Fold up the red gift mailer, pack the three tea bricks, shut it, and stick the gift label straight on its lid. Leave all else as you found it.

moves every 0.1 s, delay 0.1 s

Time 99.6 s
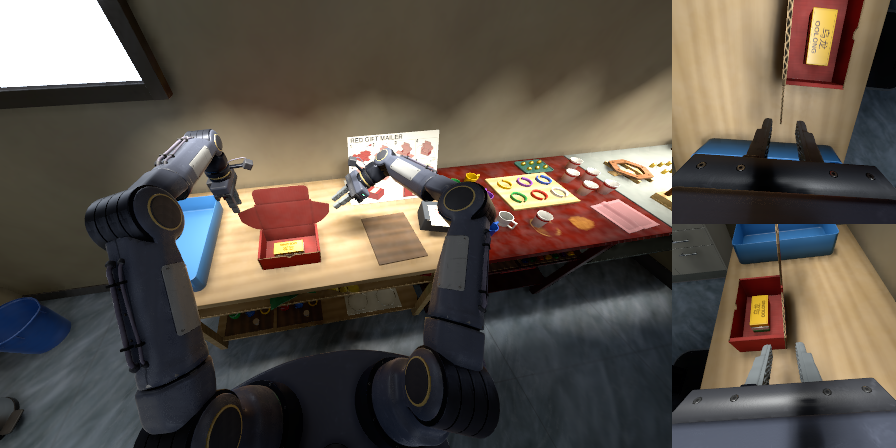C549 R499644400426566488484500599030e569585336 L418636387505600500515500401030e424567310 E491549

Re486491500
Re485492500
Re488495500
hold
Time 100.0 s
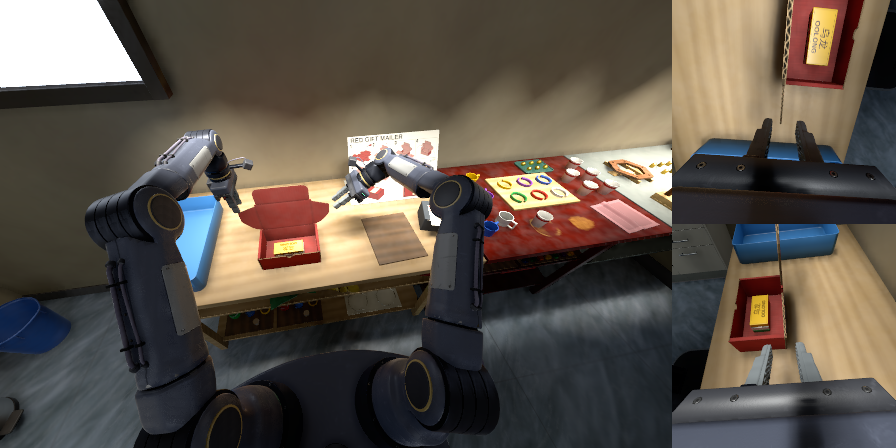C549 R499644400426566488484500599030e565582335 L418636387505600500515500401030e425567310 E491549

hold
hold
R491508497500499500492 L502512499501500500492
R482517496 L503525500
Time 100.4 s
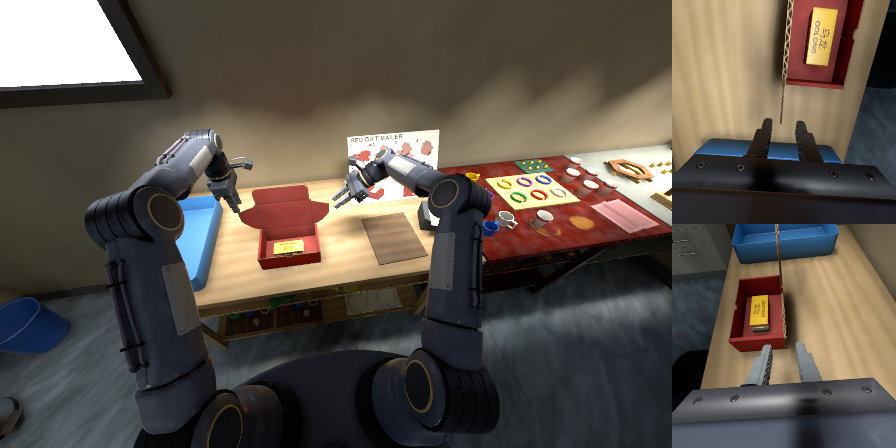C549 R499644400426566488484500599030e564581335 L418637387505600501515500401030e425567310 E491549

R477520496501499500500 L503530500
R480518496501498500500 L503526500501501500500
R488510497 L502515499
hold
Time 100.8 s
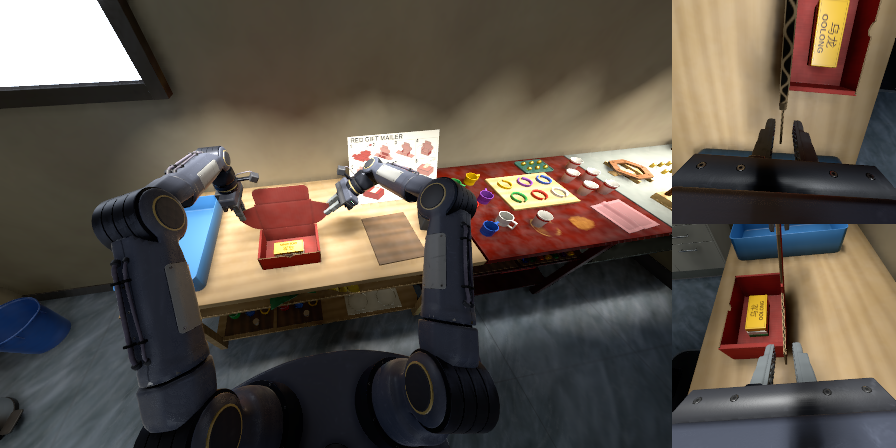C549 R490652399426566486481500598022e560585338 L419649388505600501515501401022e424569311 E491549

R500499499
R500499498500500501478 L501499499500500500478
hold
R501500499
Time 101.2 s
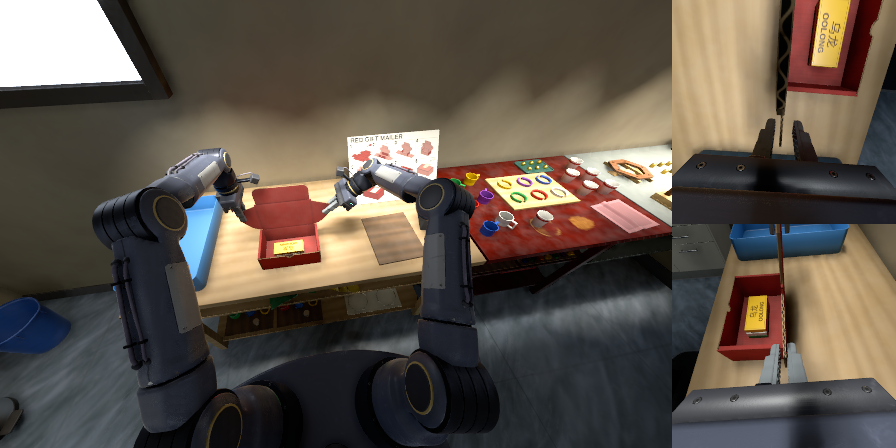C549 R489652399425565486482499598003e560586338 L419649388505600502514501401022e424569311 E491549

hold
hold
hold
hold
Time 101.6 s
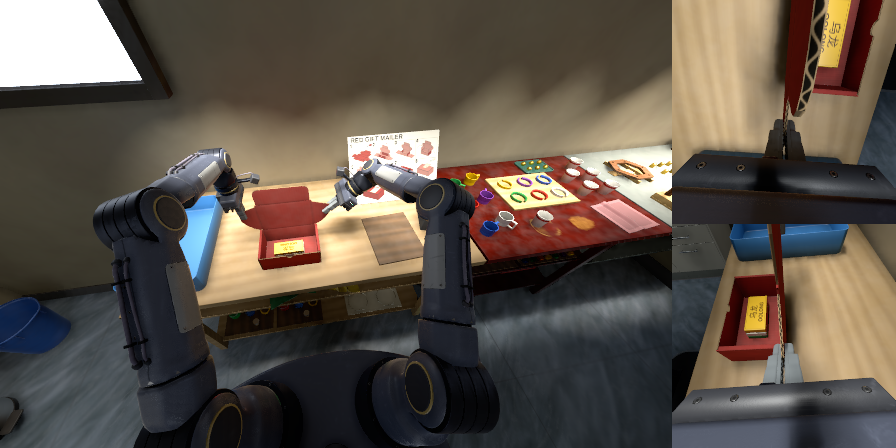C549 R489652399425565486482499598002e560586338 L419649388505600502515501401003e424569311 E491549

hold
hold
hold
R501500496500509500500 L501499495500493500500
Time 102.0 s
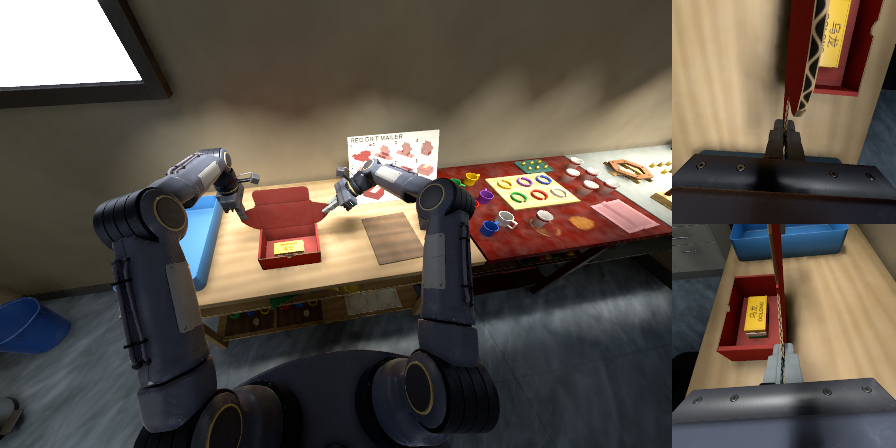C549 R489652399425565486482499598002e560586338 L419649388505600502515501401002e424569311 E491549

R501500493500518500500 L502499492500484500500
R499499489500527500500 L504499489500475500500
R498499487500533500500 L506499487500467500500
R495499485500539500500 L509499486500461500500
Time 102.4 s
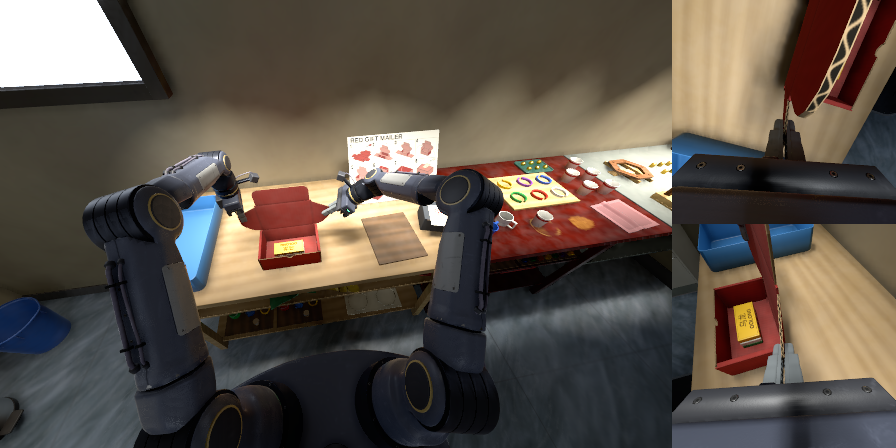C549 R489652396425565511513499599002e566576332 L420649385505600503542501409002e425566309 E491549

R493499484500542500500 L512499485500458500500
R490500485499542500500 L515499487500456500500
R489500486499542500500 L516499490500457500500e524489496
R487499489500541501500 L517499493500458499500
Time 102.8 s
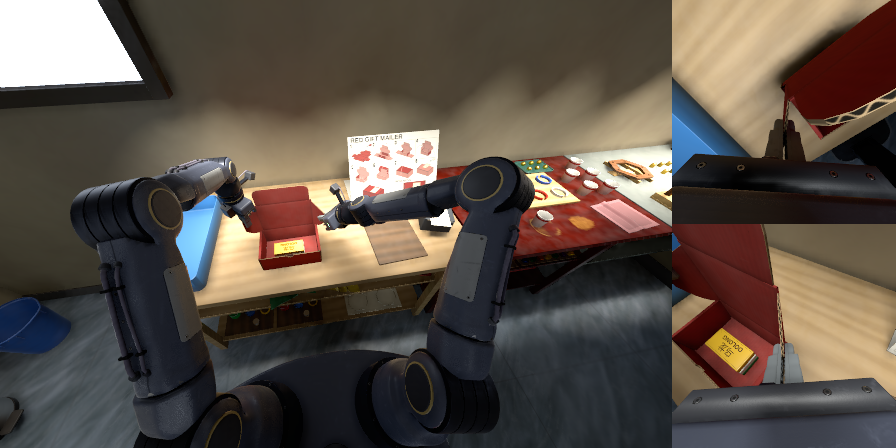C549 R487653391446565554570499571002e567564324 L425650379502600506588501453002e430559305 E491549

R485500490500541501500 L518499495501457499500
R486500492502536502500 L516500496503463499500
R488501492505531502500 L514502496505469499500
R492503493509522503500 L511504494510478500500
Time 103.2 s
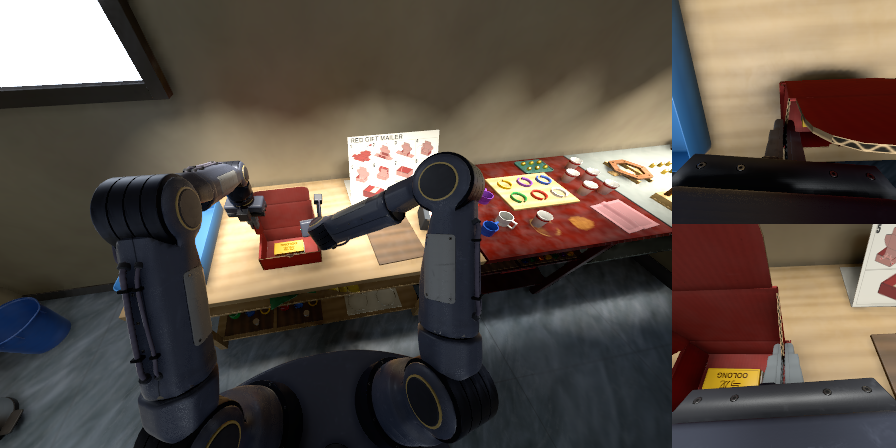C549 R481653386488562578599500515003e543563325 L433650377498599510599500515002e443554302 E491549

R495506492513514504500 L508506492514486500500
R499508491517505503500 L504509490517494501500
R501510490521499502500 L501511488520500503500
R503511491521495501500 L500513488520504504500
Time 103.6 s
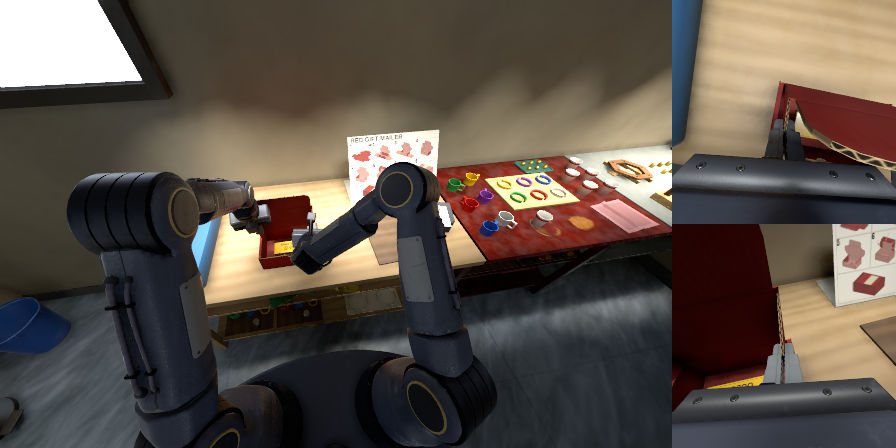C549 R480656383495544590600503503002e533568328 L435653374494595531596497527002e445549296 E491549

R503510493520495500500 L499512489518506505500
R502507495514496500500 L500508492512504504500
L500503496504502501500
hold
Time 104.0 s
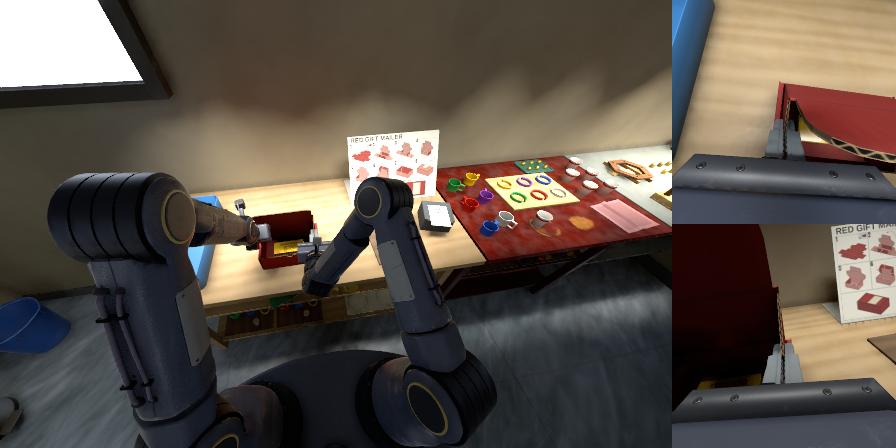C549 R481660381488521597599503511002e525578333 L435658370491584553598498520002e447546292 E491549

hold
L501500499
hold
hold
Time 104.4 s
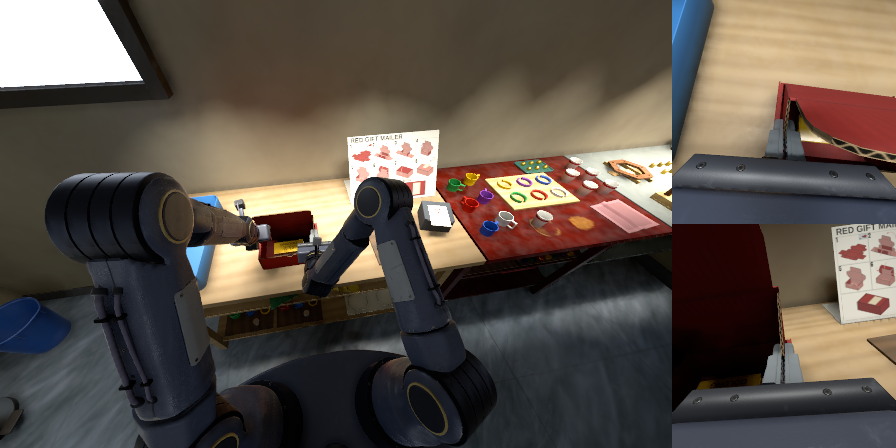C549 R481660381488522597599503511002e524579333 L435658371491585552598498520002e447546292 E491549

hold
hold
L501500499500500500518
hold
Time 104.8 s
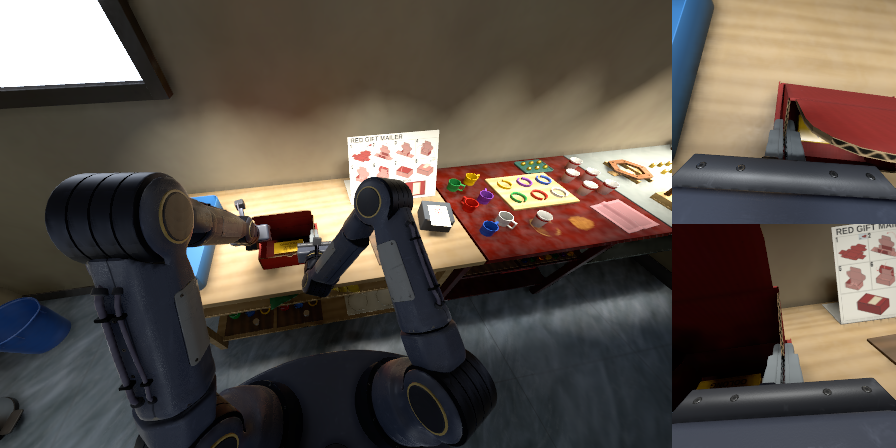C549 R481660381488521597599503511002e524579333 L435658371491585552598498520002e447546292 E491549

hold
hold
hold
hold
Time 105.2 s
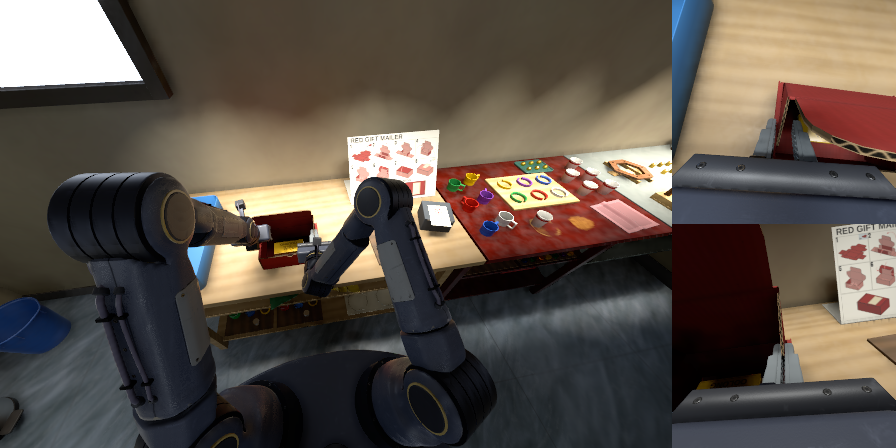C549 R481660381488522597599503511002e524579333 L435658370491585552598498520020e447546292 E491549

L500496498
L501490494
L502484489
L503479486
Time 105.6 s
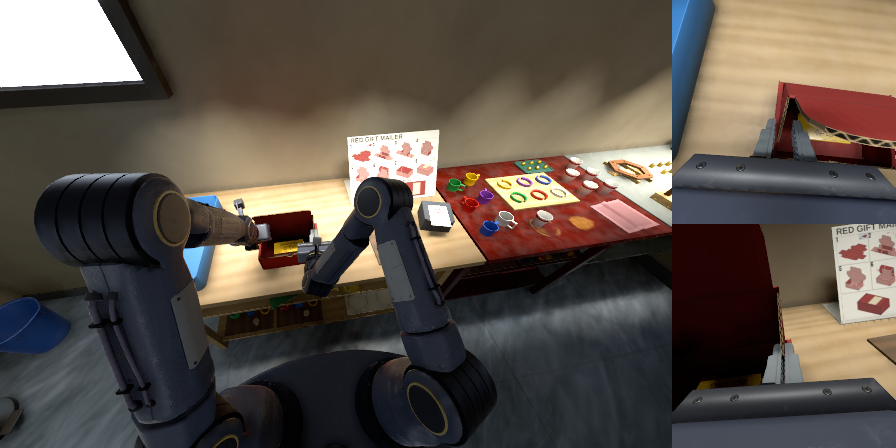C549 R481660381488522597599503511002e525579332 L435655369491585552598498520020e447545290 E491549

L499479486
R501499500 L487484488
L478486492498504501517
L479479499492516506500
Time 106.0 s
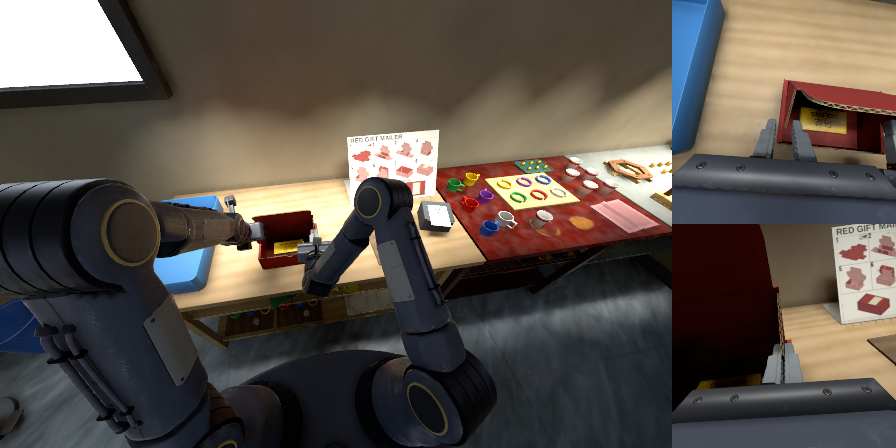C549 R481660381488522597599503512002e524579333 L432648364492585552598498519020e445540281 E491549

L484469505487528511532
L485465507485533513500
L486463508485536513500
L492465509485537512500e493506511
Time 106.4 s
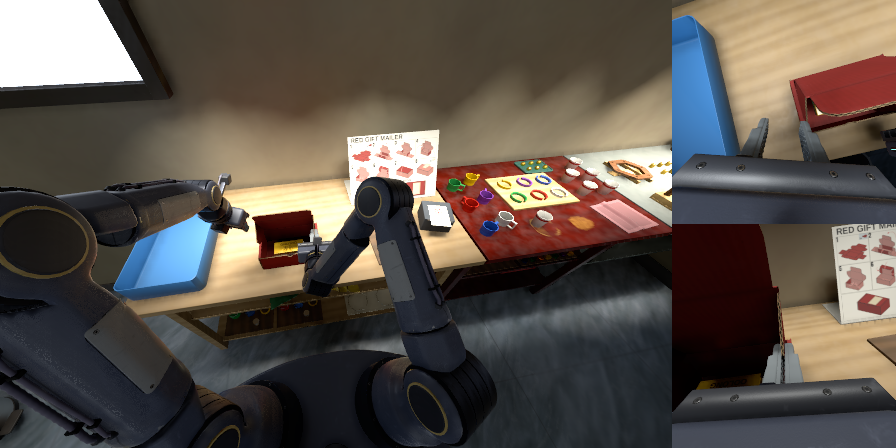C549 R481660381488522597599503511002e525578333 L424634366496593538596513477047e432540276 E491549

L499470511486538512500
L510478513489539510500
L519483515491540508500
L525487517492539507500
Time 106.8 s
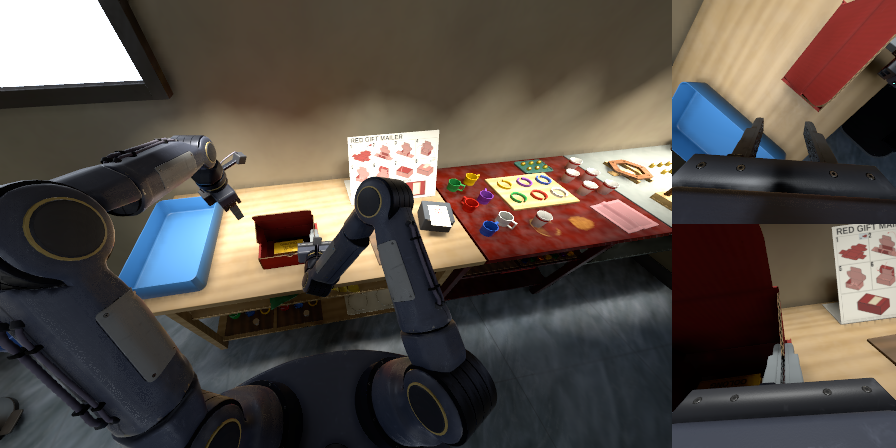C549 R481660381488522597599503511002e525578333 L425623372498598521564518425052e430543283 E491549

L532492520493536506500
L540501523496526505500
L544511521499517503500
L534521510500509501500
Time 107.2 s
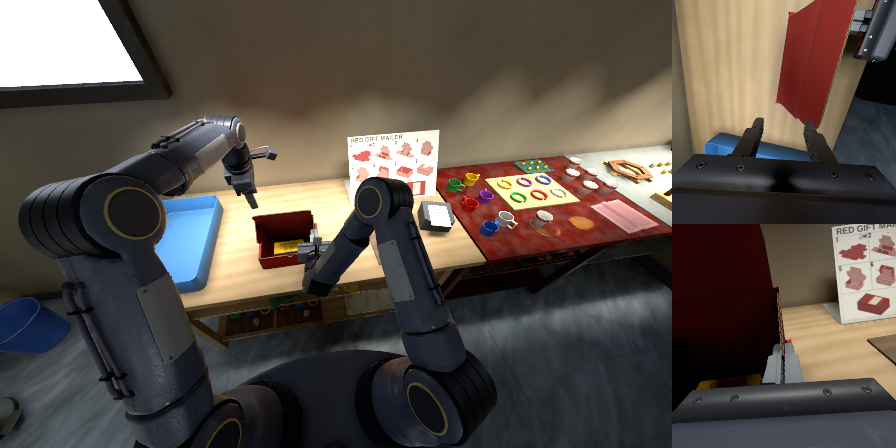C549 R481660381488522597599503511002e525578332 L441621381498599513521513403052e434549295 E491549

L521525498501504501500
R500499499 L510521489
L505515485
L502514485500500499500
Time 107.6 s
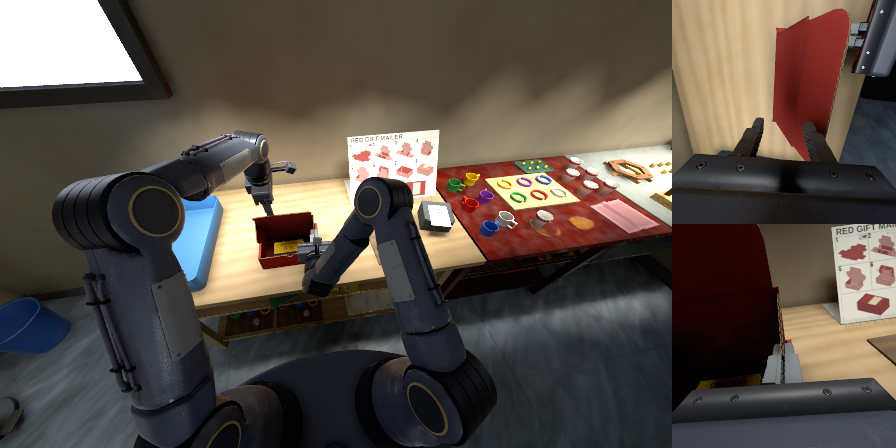C549 R481660381488521597599503511002e524579333 L449631380497599514515515402052e438550297 E491549

L502519486
L501523490
L501523495499500500500
L500520500497500500500
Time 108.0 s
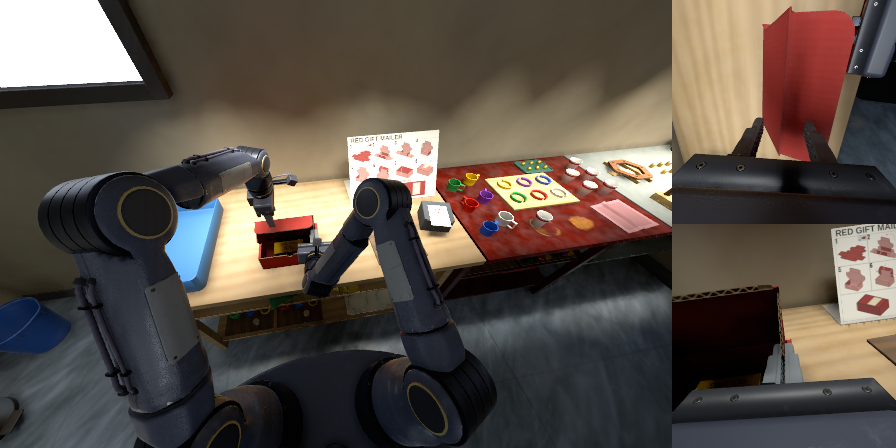C549 R481660381489521597599503511002e524579333 L449639376498599513515513402052e437550297 E491549

L499519502494500499500
L499522501490500498500
L500524500489500498488
L500516499493500499500
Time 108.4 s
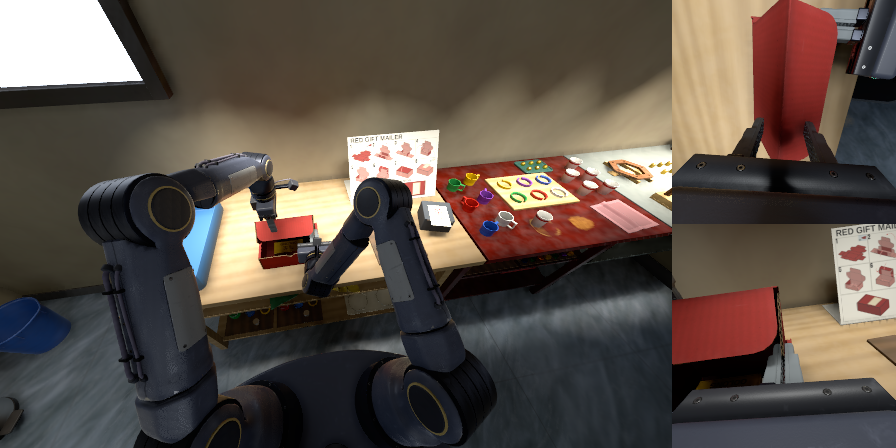C549 R481660381488521597599503511002e524579333 L449646377500600502515502401052e438555303 E491549

L500506498
hold
hold
hold
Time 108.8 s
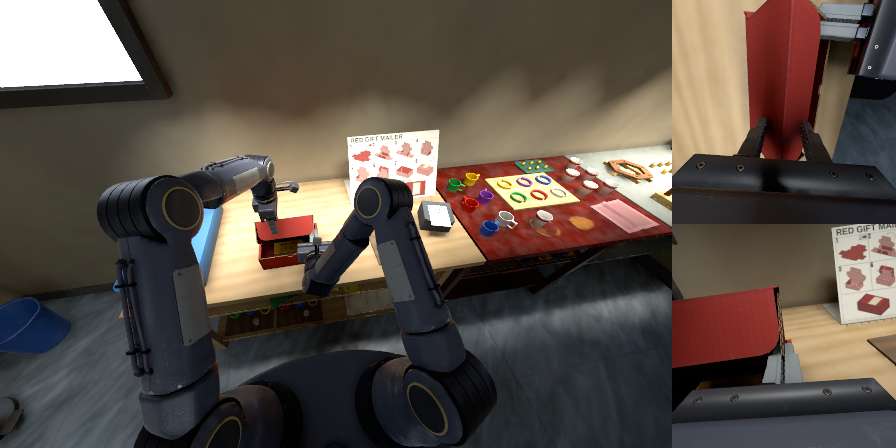C549 R481660380488521597599503511002e525579333 L449649377500600498515498401043e438559306 E491549

hold
hold
R501499500501501500514
hold
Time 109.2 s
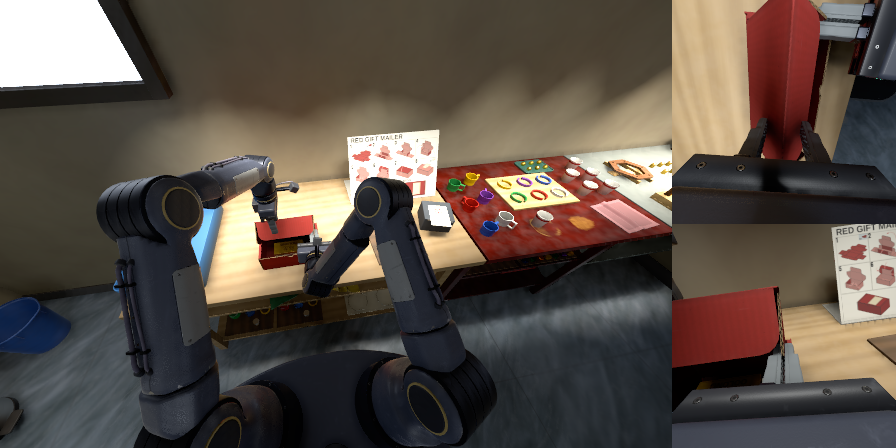C549 R481660380488521597599503511002e525579332 L449649377500600499515499401043e438559306 E491549

hold
hold
L500500499
hold
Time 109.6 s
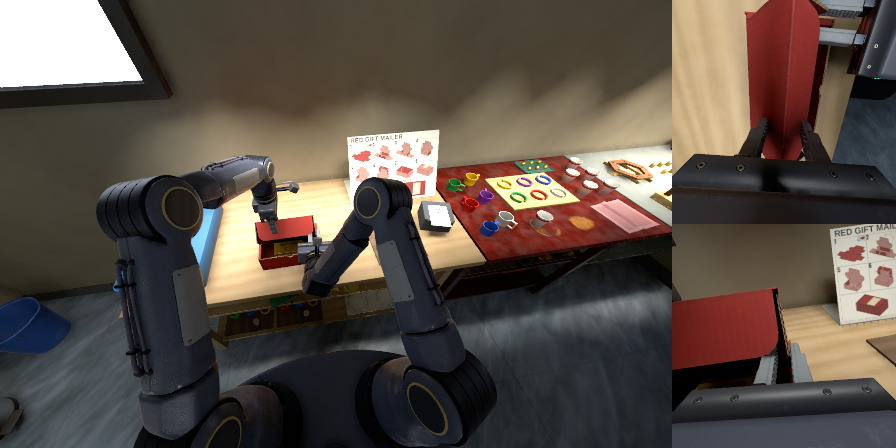C549 R481660381489521597599503511017e524579333 L449649376500600498515498401042e438559306 E491549

R500499496
R501497487
R502494478e499496498
R503493470e498497498
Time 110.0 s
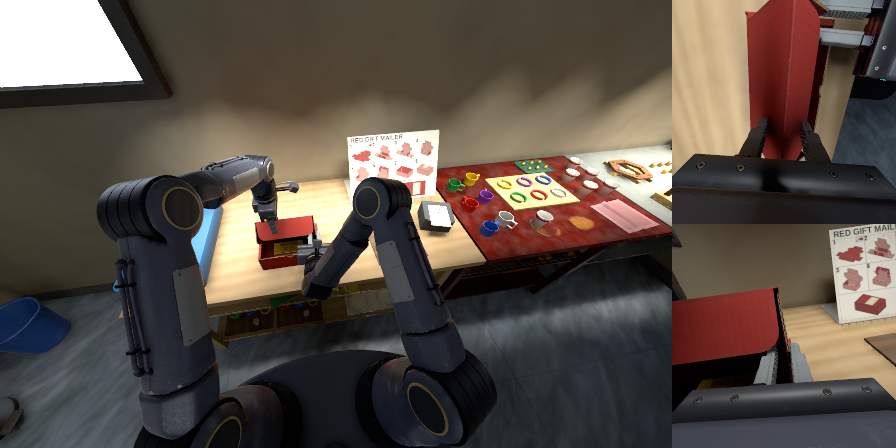C549 R482659377489521597599503511017e524579332 L449649376500600498515498401042e438559306 E491549

R510491470500500500500 L500501498501499500500
R529487481 L500504496505498501500
R548483496501500501500 L500507493510498502500
R559484508501500505500 L500512489516499503500e505480479
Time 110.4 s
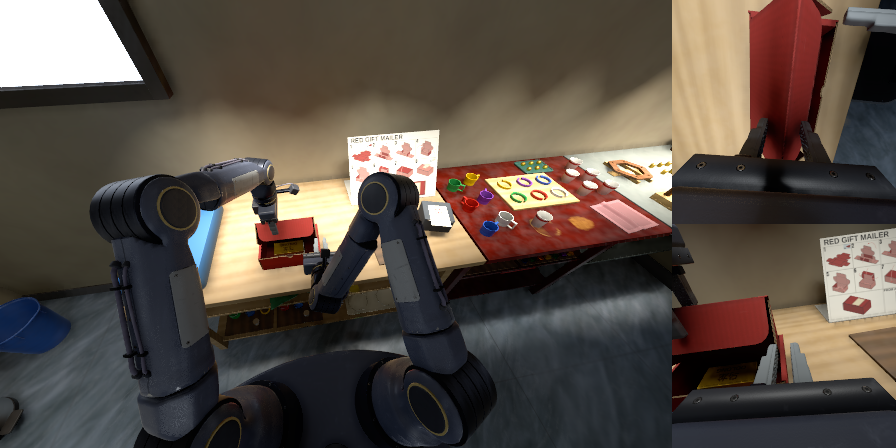C549 R491654368489521597599503511016e526575331 L449650376500600504516504401041e438557305 E491549

R559487516502500510500 L500515487521499504503
R559491523503500514500 L501519486524499505500
R559494528504500516500 L502521486526500505500
R558495529504500517500 L502521488524500504500
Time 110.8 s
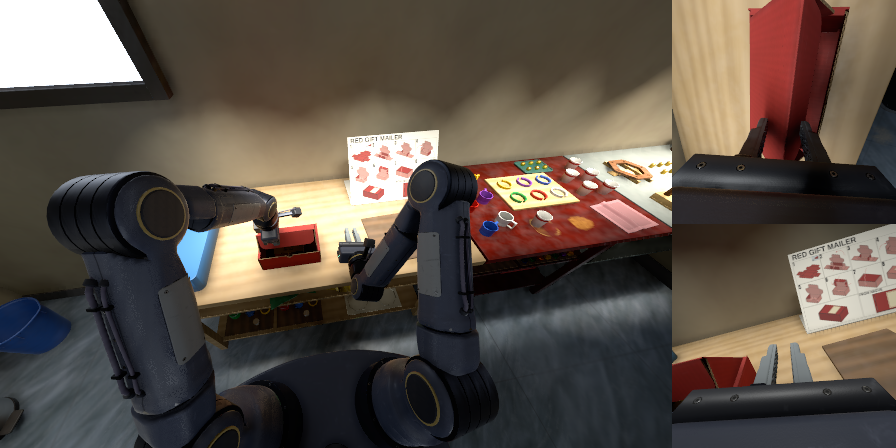C549 R519649378485514598597522512016e554568330 L450658370493591540516541410044e446547294 E491549

R559494529503501518500 L502518490518500503497
R558495525501502518500 L502511492501500500500
R560497522497503518506 L501508493486500498506
R557499516492504518500 L498507494475499496500e439508516
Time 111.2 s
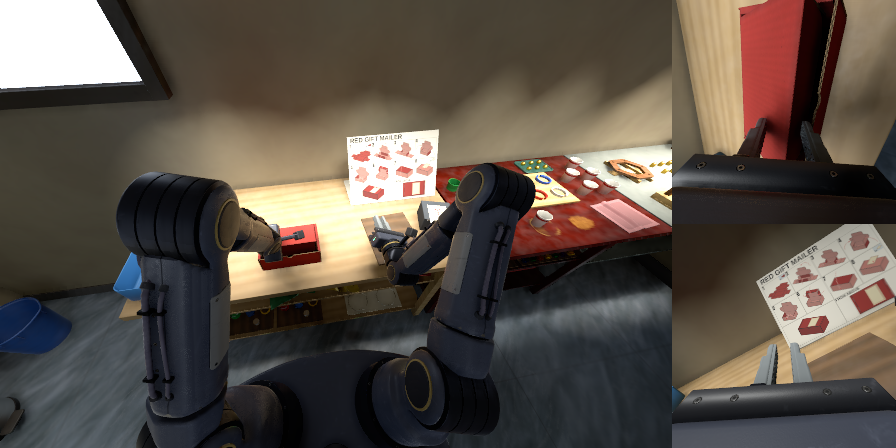C549 R542648388485509598589544510016e569568326 L450664367492587549515549414044e459548293 E491549

R556500511488506517500 L499508493469500495515e448519523
R559502508485507518500 L501507493468500494500e465525527
R563502507482507520506 L502506493470500494500e480529529
R564503506481507520500 L502508493478500495500e490526524
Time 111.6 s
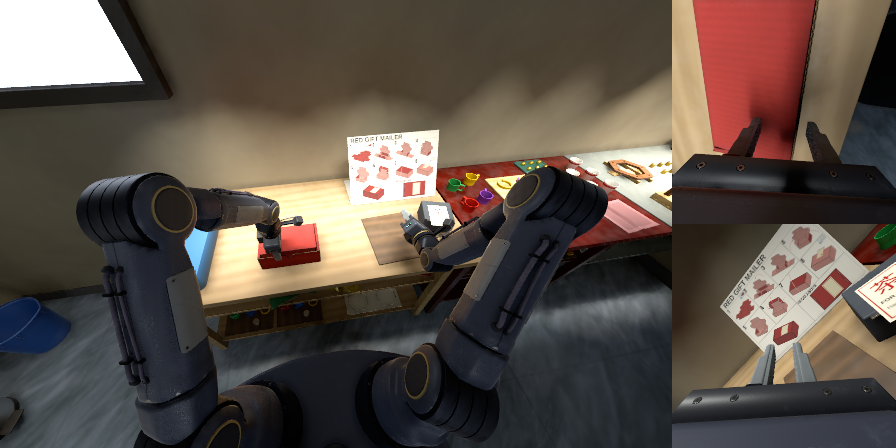C549 R568649393489524596574567492028e583562314 L450667364497600508518508402059e439554301 E491549

R562503505481507520500 L502509494486500496500e496519517
R554502504483507517500 L501506496493500498500
R545502503486506514500e521504482
R536502502488504512500
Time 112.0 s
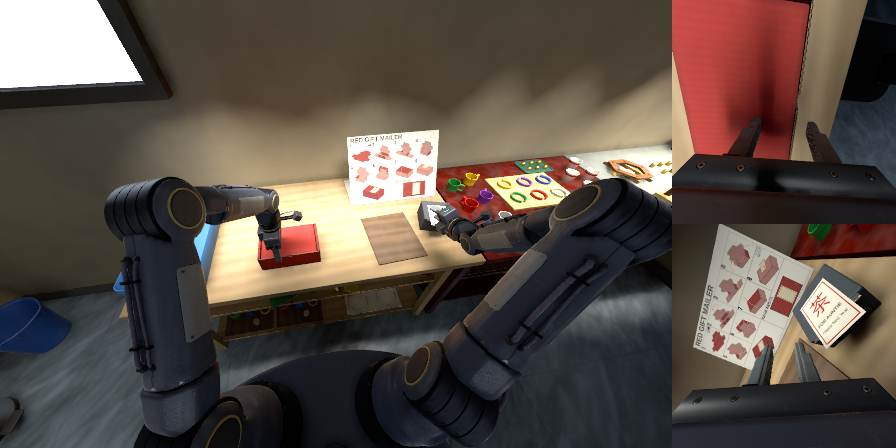C549 R593650396489545588552579466028e592558301 L450669363501600492518492402059e436561308 E491549

R535501502489504511500 L498501499498501499481
R531500502491504510500 L493493503499501499500
R520500501493503507500 L484480510501500500460
L476465518503500500500
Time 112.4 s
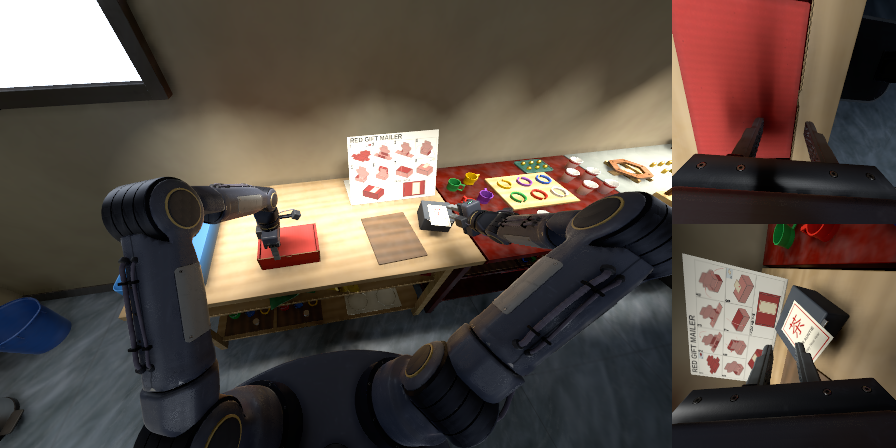C549 R608651397486556582537579452028e598561297 L448666364501600492517491402046e435561308 E491549

L473458521504500500461
L471456522505500501500
L474462519504500501500
L482473514503500500500
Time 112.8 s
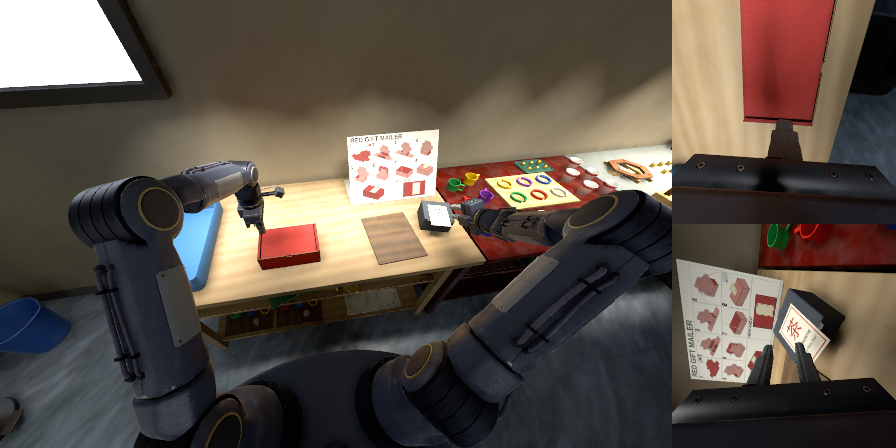C549 R609651397486557581535579450028e598561298 L437649374500600498517498402000e431558304 E491549

L490485507
R500499499 L495493502
hold
hold
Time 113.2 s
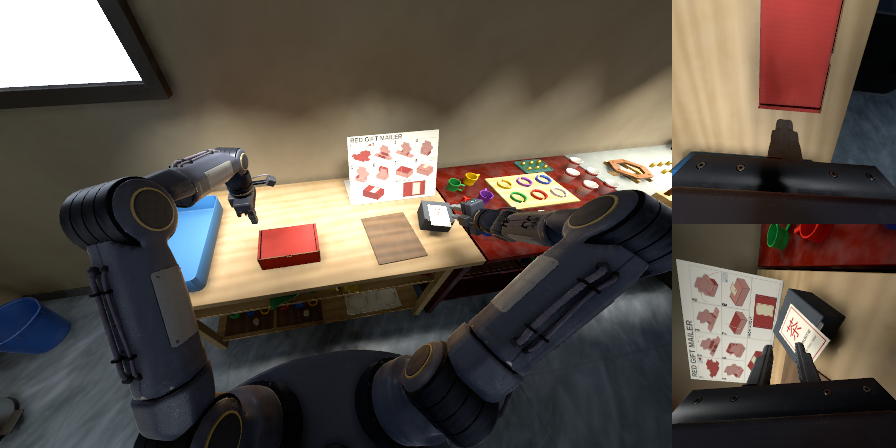C549 R609651397486558581535579450028e598561298 L433643377500600500517500401000e429558303 E491549

hold
hold
hold
R498499498
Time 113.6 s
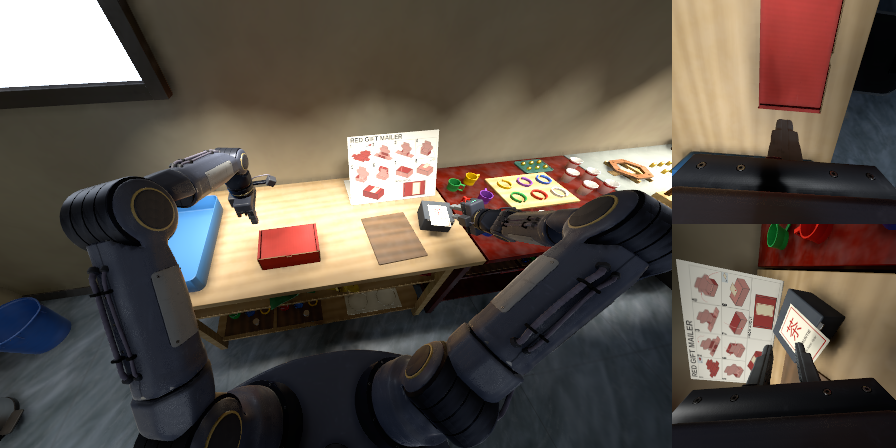C549 R609651397486557581535579450028e598561298 L433643377500600500517500401000e429558303 E491549

hold
hold
hold
R496505496507502504497
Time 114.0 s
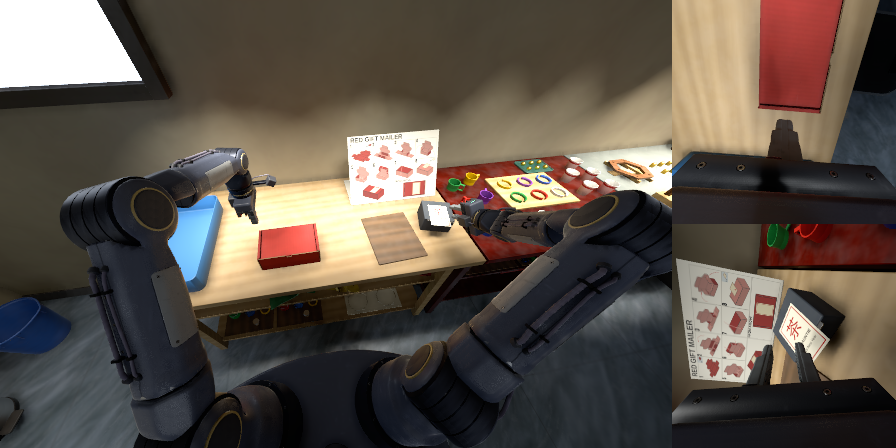C549 R609651397486557581535579450028e598561298 L433643377500600500517500401000e429558303 E491549

R493513493514505508497
R494519489520508511500
R493522487524509513500
R494525486526511514497
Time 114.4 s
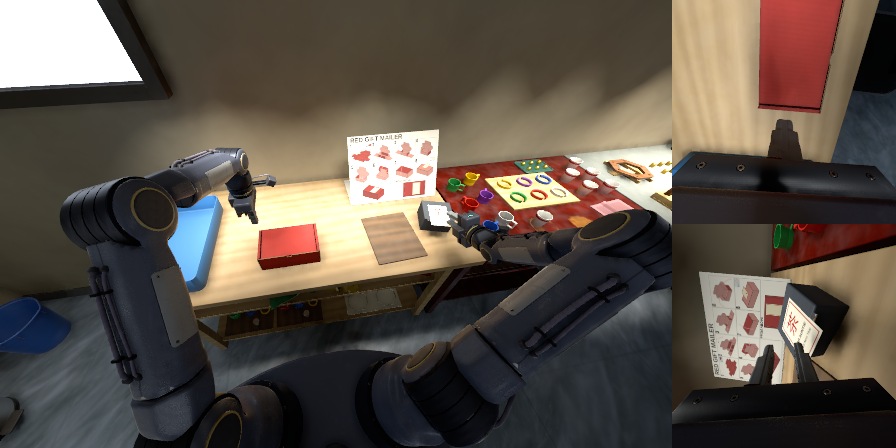C549 R606657394487536592520592467025e606568297 L433643377500600500517500401000e429558303 E491549

R494525487527511513500
R496521496521509510500
R497514513512505506500
R497506523
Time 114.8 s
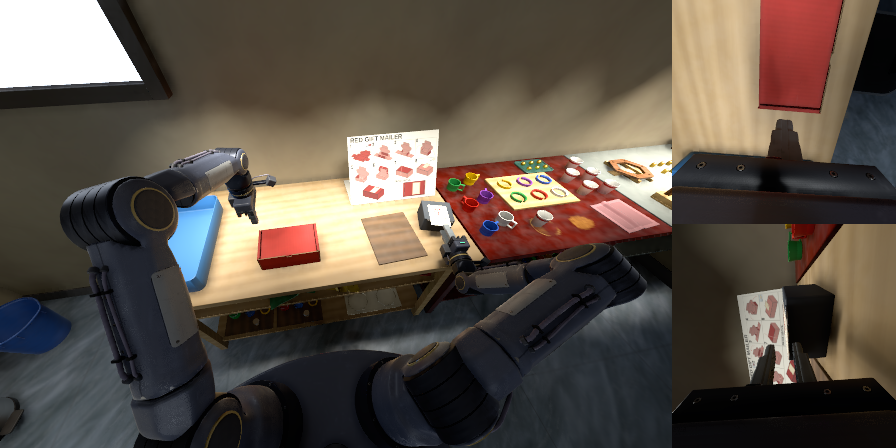C549 R605668391498502600501600498022e618594301 L433643377500600500517500401000e429558303 E491549

R498501521
R499499511500500500478
R499498504
hold
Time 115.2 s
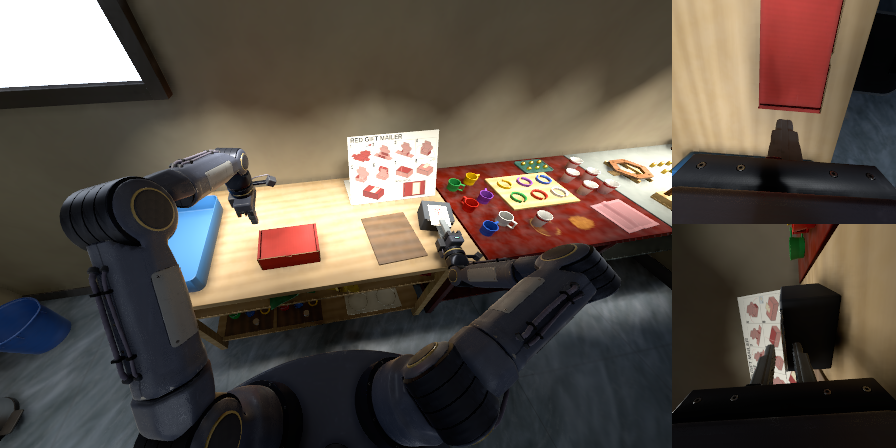C549 R604669399498500600500600500022e617600305 L433643377500600500517500401000e429558303 E491549

R499499499
hold
hold
hold
